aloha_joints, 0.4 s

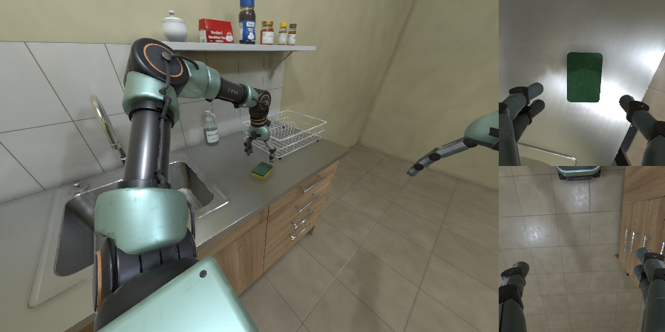R joints 113 -22 3 9 -114 -66, 612 5 246, 0 0 -100, 0 100 0, 126, tips 0 -75 146, 12 74 147, -12 74 147. L joints -25 134 84 -46 61 -79, 528 523 107, 14 4 -99, 26 -97 0, 93, tips 0 55 146, 12 -54 147, -12 -54 147. Torso joints 602. Camera 109 72 472, 51 65 -57, 78 -62 0
[-0.433, 2.346, 1.465, -0.796, 1.069, -1.373, 0.73, 0.000, 0.055, 0.146, 0.012, -0.054, 0.147, -0.012, -0.054, 0.147, 1.966, -0.387, 0.048, 0.159, -1.983, -1.147, 1.00, 0.000, -0.075, 0.146, 0.012, 0.074, 0.147, -0.012, 0.074, 0.147, 0.602]

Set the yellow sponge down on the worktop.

[-0.385, 2.367, 1.442, -0.769, 1.149, -1.391, 0.74, 0.000, 0.056, 0.146, 0.012, -0.055, 0.147, -0.012, -0.055, 0.147, 1.963, -0.387, 0.052, 0.157, -1.984, -1.146, 1.00, 0.000, -0.075, 0.146, 0.012, 0.074, 0.147, -0.012, 0.074, 0.147, 0.602]
